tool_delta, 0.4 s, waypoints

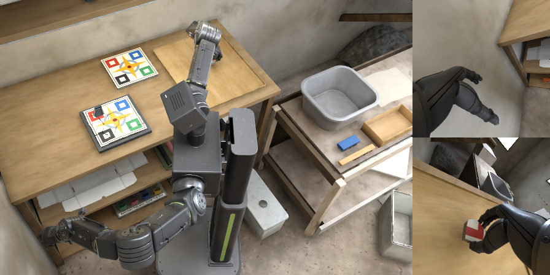R 118 1432 1563, 0 100 0, 100 0 -5, 37, tips 12 12 104, 20 63 105, 5 60 105, -8 34 49, -18 33 44. L -434 1381 558, 0 100 1, 99 0 -16, 79, tips 13 7 104, 20 -85 106, 5 -85 105, -8 -34 55, -18 -33 50. Base. Camera 1492, 5 80 59, 100 -6 0

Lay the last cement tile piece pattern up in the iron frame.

R455409492500500438485t501515497i500492499m500492497r500500500l500501499 L499500500500500500499t500501500i500501500m500500500r500500499l499500499 B500500500
